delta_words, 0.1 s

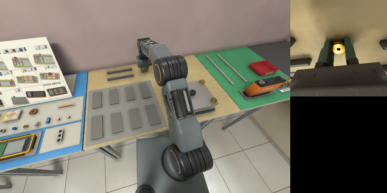R -7 539 620, 0 100 1, 97 0 24, 26. Base. Head -4 54. Camera 548, 0 81 58, 100 0 0

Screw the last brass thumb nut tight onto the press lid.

R right 1 up 4 near 2 ccw 1 close 6 B500500500
